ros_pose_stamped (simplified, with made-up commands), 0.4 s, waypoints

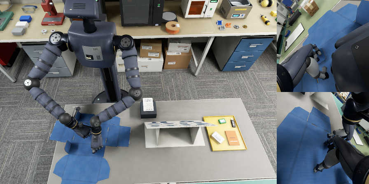R 537 -34 14, 1 0 -100, 34 94 0, 68, tips 15 -10 124, 14 101 125, 6 45 65, -10 41 58, -22 41 52. L 615 48 9, -7 0 -100, -100 1 7, 29, tips 16 -16 107, 16 -77 107, 6 -44 75, -10 -40 66, -21 -39 59. Base. Camera 934 361 1186, -56 -4 -83, -7 100 0
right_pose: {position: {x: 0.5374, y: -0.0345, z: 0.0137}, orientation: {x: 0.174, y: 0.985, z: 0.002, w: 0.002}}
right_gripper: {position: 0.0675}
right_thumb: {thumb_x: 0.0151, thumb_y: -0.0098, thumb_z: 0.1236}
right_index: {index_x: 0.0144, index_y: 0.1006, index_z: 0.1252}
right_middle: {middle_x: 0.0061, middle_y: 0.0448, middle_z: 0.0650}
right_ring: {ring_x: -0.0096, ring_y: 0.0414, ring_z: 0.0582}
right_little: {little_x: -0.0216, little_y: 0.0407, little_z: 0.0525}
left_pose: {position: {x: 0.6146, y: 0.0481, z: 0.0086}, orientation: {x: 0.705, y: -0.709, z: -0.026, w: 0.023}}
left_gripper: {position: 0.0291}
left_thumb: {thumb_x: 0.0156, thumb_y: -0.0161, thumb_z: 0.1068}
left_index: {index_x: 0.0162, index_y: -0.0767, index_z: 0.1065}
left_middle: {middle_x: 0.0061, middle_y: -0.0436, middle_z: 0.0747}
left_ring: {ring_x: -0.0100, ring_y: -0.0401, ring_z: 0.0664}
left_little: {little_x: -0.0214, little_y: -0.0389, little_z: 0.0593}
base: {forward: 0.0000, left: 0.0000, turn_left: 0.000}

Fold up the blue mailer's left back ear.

right_pose: {position: {x: 0.5349, y: -0.0369, z: 0.0021}, orientation: {x: 0.177, y: 0.984, z: 0.002, w: -0.001}}
right_gripper: {position: 0.0517}
right_thumb: {thumb_x: 0.0148, thumb_y: -0.0019, thumb_z: 0.1256}
right_index: {index_x: 0.0151, index_y: 0.0960, index_z: 0.1261}
right_middle: {middle_x: 0.0061, middle_y: 0.0436, middle_z: 0.0681}
right_ring: {ring_x: -0.0096, ring_y: 0.0421, ring_z: 0.0595}
right_little: {little_x: -0.0207, little_y: 0.0397, little_z: 0.0546}
left_pose: {position: {x: 0.6162, y: 0.0493, z: 0.0112}, orientation: {x: 0.706, y: -0.708, z: -0.025, w: 0.023}}
left_gripper: {position: 0.0293}
left_thumb: {thumb_x: 0.0158, thumb_y: -0.0154, thumb_z: 0.1081}
left_index: {index_x: 0.0158, index_y: -0.0775, index_z: 0.1068}
left_middle: {middle_x: 0.0061, middle_y: -0.0436, middle_z: 0.0741}
left_ring: {ring_x: -0.0101, ring_y: -0.0402, ring_z: 0.0659}
left_little: {little_x: -0.0209, little_y: -0.0389, little_z: 0.0587}
